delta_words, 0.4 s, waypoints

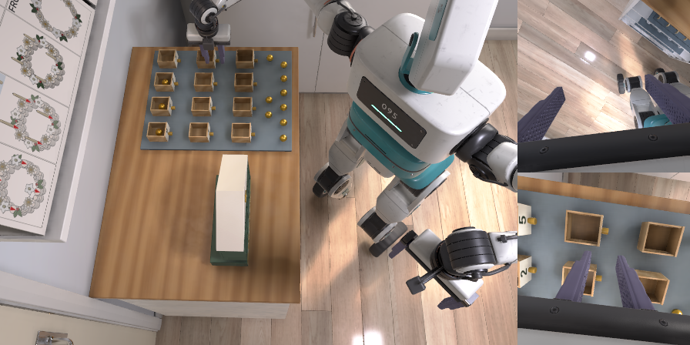R -190 1190 917, -1 99 11, 100 1 -4, 40. L 309 943 148, 0 100 0, -64 0 77, 128. Base. Camera 2126, -3 92 39, 100 3 0

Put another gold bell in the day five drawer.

R right 142 down 5 away 37 tipaway 5 tipright 1 L right 0 tipaway 0 B500500500
